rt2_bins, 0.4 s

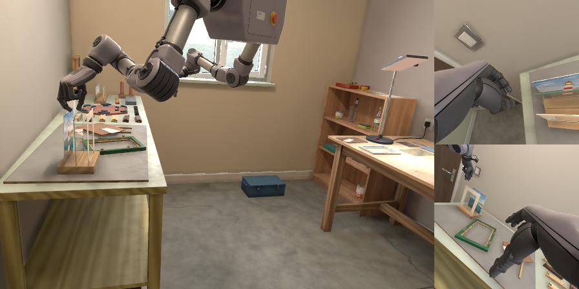R 537 -134 262, -1 45 -89, 34 84 42, 96, tips 15 -12 123, 26 105 124, 5 106 125, -16 106 122, -40 102 103. L 323 482 268, -1 0 -100, -24 -97 0, 15, tips 15 -31 125, 22 -62 125, 5 -62 125, -11 -40 67, -27 -37 60. Base. Camera -697 1031 496, 57 -77 -29, -78 -62 8

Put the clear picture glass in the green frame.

0 128 128 128 128 128 128 0 128 128 128 128 128 128 128 128 128 128 128 128 128 128 128 128 128 128 128 128 128 215 128 128 128 128 128 128 128 128 128 128 128 128 128 128 128 92 171 84
